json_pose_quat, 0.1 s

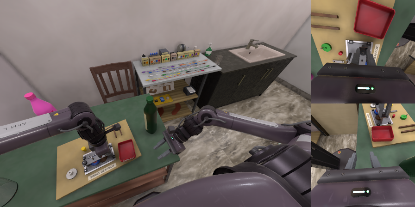R 321 -132 92, 1 77 -64, 100 -1 0, 40. L 433 93 73, 0 0 -100, -100 -9 0, 19. Base. Camera 128 -33 667, 62 -27 -73, -40 -92 0
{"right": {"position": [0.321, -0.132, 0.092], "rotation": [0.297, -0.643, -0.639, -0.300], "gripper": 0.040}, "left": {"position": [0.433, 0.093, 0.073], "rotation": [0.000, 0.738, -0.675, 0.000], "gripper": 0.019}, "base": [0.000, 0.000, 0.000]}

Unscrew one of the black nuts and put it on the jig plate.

{"right": {"position": [0.320, -0.132, 0.091]}, "left": {"position": [0.433, 0.094, 0.072], "rotation": [0.000, 0.885, -0.466, -0.001], "gripper": 0.009}}
